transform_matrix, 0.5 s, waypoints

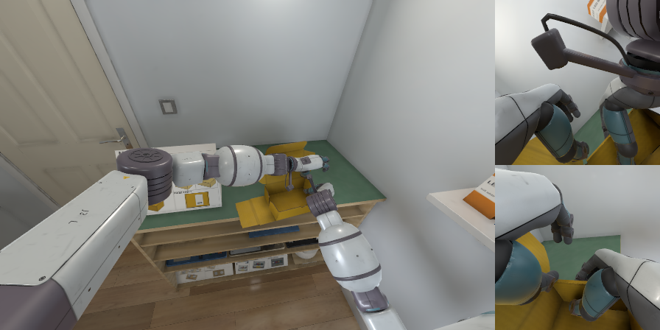R 661 -437 912, 71 10 -70, 12 -99 -2, 29, tips 21 33 154, 30 82 155, 6 83 154. L 681 -446 1012, 32 -56 -76, 7 82 -57, 56, tips 21 -20 153, 30 -96 154, 6 -96 155. Base. Camera 150 -18 1530, 77 -14 -62, -18 -98 0
right matrix: 0.693 0.117 0.712 0.661 0.064 -0.993 0.100 -0.437 0.718 -0.023 -0.695 0.912; gripper: 0.029; thumb: 0.021 0.033 0.154; index: 0.030 0.082 0.155; middle: 0.006 0.083 0.154
left matrix: -0.946 0.074 0.316 0.681 -0.125 0.816 -0.564 -0.446 -0.300 -0.573 -0.763 1.012; gripper: 0.056; thumb: 0.021 -0.020 0.153; index: 0.030 -0.096 0.154; middle: 0.006 -0.096 0.155
base: 0.000 0.000 0.000

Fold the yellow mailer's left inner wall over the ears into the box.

right matrix: 0.693 0.116 0.711 0.661 0.065 -0.993 0.099 -0.435 0.718 -0.022 -0.696 0.914; thumb: 0.021 0.034 0.153; middle: 0.006 0.082 0.154
left matrix: -0.897 0.065 0.436 0.644 -0.167 0.865 -0.474 -0.259 -0.408 -0.498 -0.765 1.022; gripper: 0.057; thumb: 0.021 -0.019 0.153; index: 0.030 -0.096 0.155
